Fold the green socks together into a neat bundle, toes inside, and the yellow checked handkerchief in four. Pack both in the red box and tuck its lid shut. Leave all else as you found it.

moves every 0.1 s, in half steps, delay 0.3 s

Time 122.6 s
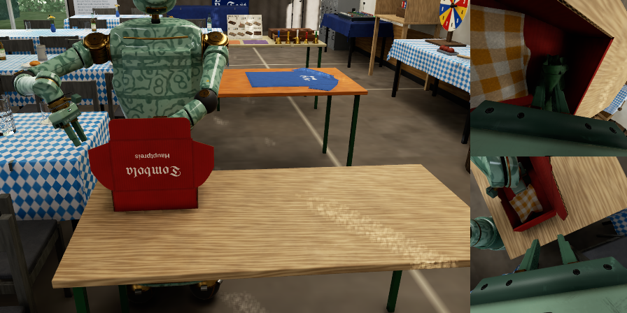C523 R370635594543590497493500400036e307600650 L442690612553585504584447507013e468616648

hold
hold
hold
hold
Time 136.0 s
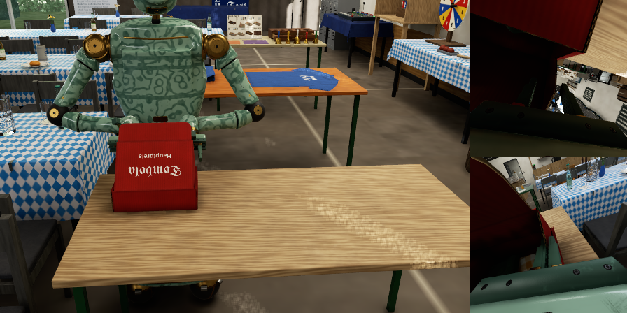C523 R394663616504528404400506498002e321638675 L460664621512528405599506514046e520643703

Le441522582
L499500502499500502500e433518581
L498498501e424512577
Le416508573
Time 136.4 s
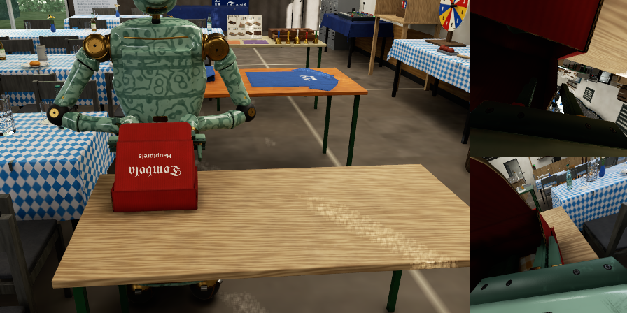C523 R394663616504528404400506498002e321638675 L460663621512528405599506514046e509648720

Le407502568
Le403496561
Le399490554
L498498506500504500500e414486543
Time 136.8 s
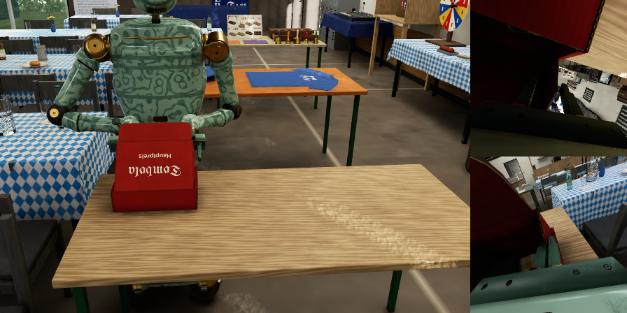C523 R394663616504528404400506498002e321637675 L460663621512528405599506514046e492650735

L501494527505518497500e504484538
L505490551510534492500e606482530
L509490560515546492500
L511492553520550493500
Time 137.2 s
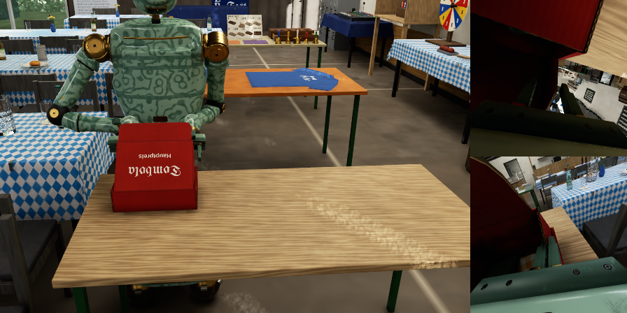C523 R393663616504528404400506498002e321638675 L460663623507530405599505509046e479648744

L517496523528550497500
L524500494535550501500
L530500479540548505500
L534496480543542509500
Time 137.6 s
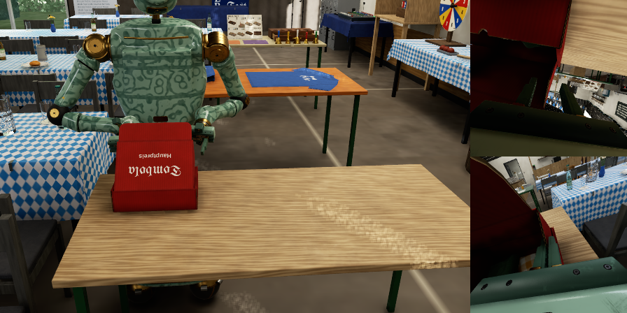C523 R394663616503528404400506498002e321638675 L462661633478542412597502476046e515640741

L529490485546530521500
L521482491548516529500
L512478493548506536500
L505476495548502538500
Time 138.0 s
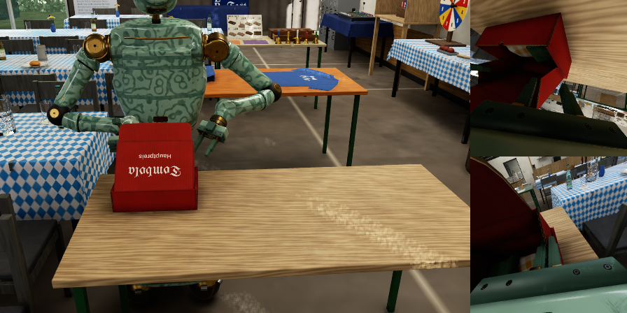C523 R394663616503528404400505498002e321638675 L468660629448562441584525452046e545620715

L503474497547500540500
L503472497547498540500
L501470498547498541500
L497470503547498541500
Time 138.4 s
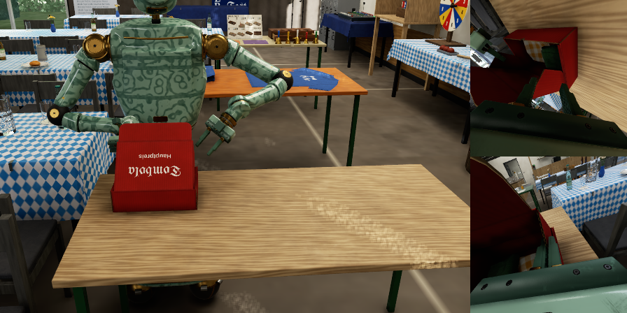C523 R394663616503528404400505498002e321638675 L469656628432562461573557462046e551608705

L494470507547496540500
L493472511548494536500
L493474512548494536500
L492474514548494536500
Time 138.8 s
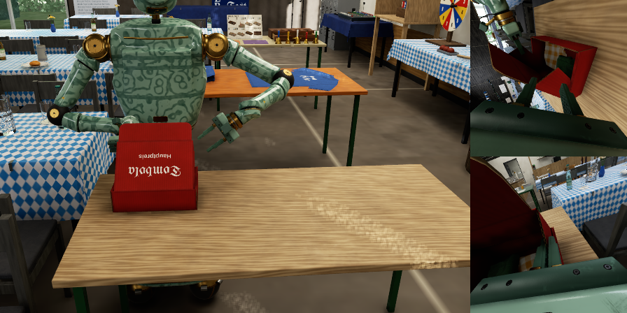C523 R394663616503528404400505498002e321638675 L469651629416550479553584488046e551609702

L492474514550494536500
L492474514551494534500
L493474512549494534500e488526507
L493474512548494536500e479542517
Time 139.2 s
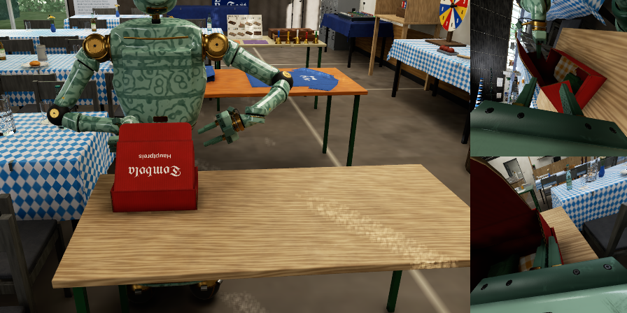C523 R394663616503528404400505498002e321638675 L467645632405531491527592527046e550610701

L493474512548494536500e475548522
L487474509545494533500e470550525
L465480505535496524500e462558519
L442488501521498516500e454560508
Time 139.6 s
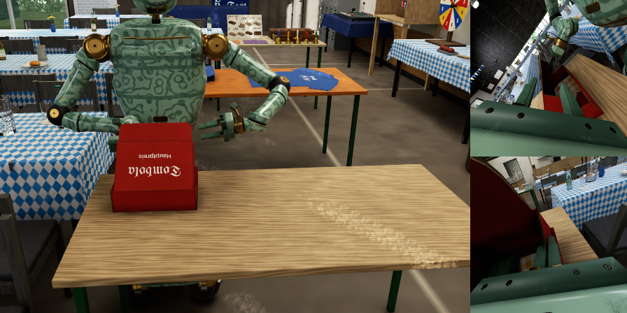C523 R394663616503528404400505498002e321638675 L466640634401512494506583555046e546617703

L430496498509498506500e453554498
L435498495e463538490
L459500497500500500500
hold
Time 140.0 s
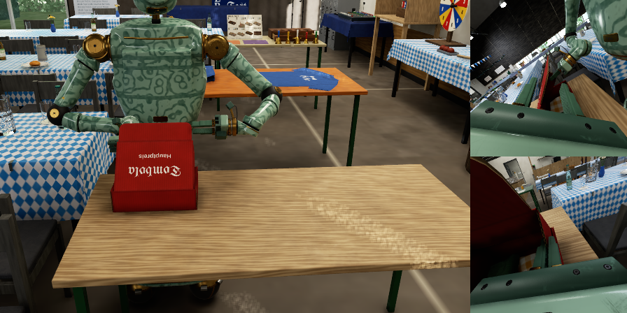C523 R394663616503528404400505498002e321638675 L454637634400500492495572569046e537629705

hold
hold
hold
hold
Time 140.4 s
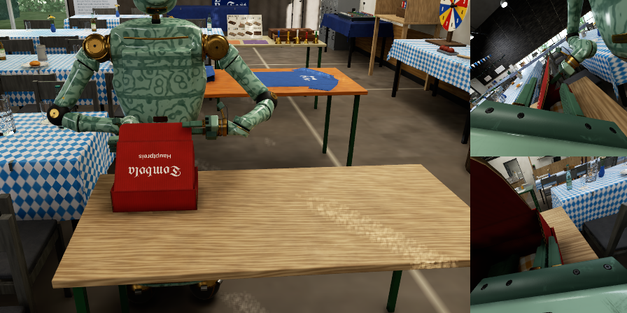C523 R394663616503528404400505498002e321638675 L451637634400500493495572569046e535632704

R500500500499500498540 L500498500500500500460
R499500502499500498540 L500498500500500500460
R499498502499500498540 L500500500500500500468
R500498500500500500531
hold
R500500500
